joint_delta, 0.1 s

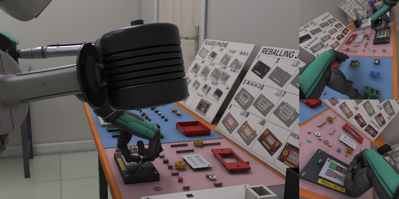R joints 122 27 -103 131 57 -91 112, 447 -4 22, 4 0 -100, 99 -9 4, 0, tips 18 37 106, 19 53 108, 7 44 68, -10 41 61, -22 40 55. L joints 113 97 -90 111 132 -61 -44, 478 321 90, 0 -30 -96, -63 75 -23, 96, tips 15 12 123, 21 -106 124, 4 -106 125, -13 -107 122, -28 -104 102. Torso joints 97. Base. Camera 276 -734 335, 24 95 -21, 97 -25 0

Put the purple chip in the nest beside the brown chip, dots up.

R500507499503497512484500t500501499i500499499m500500500r500500500l500500500 B500500500
